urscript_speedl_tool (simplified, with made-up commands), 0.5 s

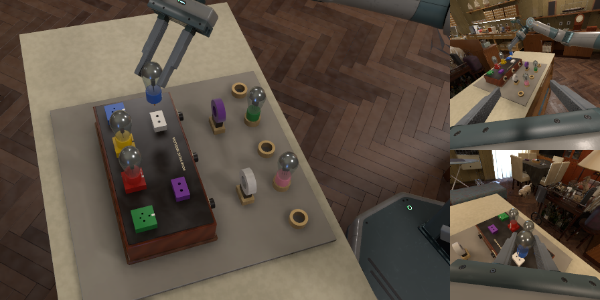R -90 718 672, -40 57 -71, -87 1 50, 41. L 435 646 365, -68 42 59, 66 0 76, 128. Camera 949, 6 82 57, 100 -8 0

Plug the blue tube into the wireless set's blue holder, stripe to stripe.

right: speedl(in_tool([0.013, 0.122, 0.062, 0.08, 0.01, -0.06]), a=5)
right: rq_move(193)
left: speedl(in_tool([0.000, 0.000, 0.000, 0.00, 0.00, 0.00]), a=5)
left: rq_move(0)
